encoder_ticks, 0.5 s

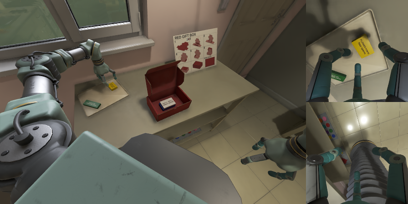R joints 112 61 -124 135 -118 86 44, 349 -279 129, 0 0 -100, -100 -5 0, 85, tips 0 -51 147, 44 25 146, -43 25 146. L joints 77 69 -87 64 -119 95 -55, 469 603 70, 0 0 -100, 94 -35 0, 65, tips 0 66 147, 26 -11 146, -25 -12 146. Torso joints 367. Base. Head 27 52. Camera 92 36 595, 55 29 -79, 46 -89 0
3322,2737,641,3584,710,3024,2551,85,0,-51,147,44,25,146,-43,25,146,2923,2833,1061,2775,691,3131,1427,65,0,66,147,26,-11,146,-25,-12,146,367,0,0,2048,2361,2635

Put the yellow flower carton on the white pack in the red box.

3322,2737,642,3584,710,3024,2551,85,0,-51,147,44,25,146,-44,26,147,2877,2823,1068,2759,715,3081,1435,64,0,66,147,26,-11,146,-25,-11,146,367,0,0,2048,2361,2635
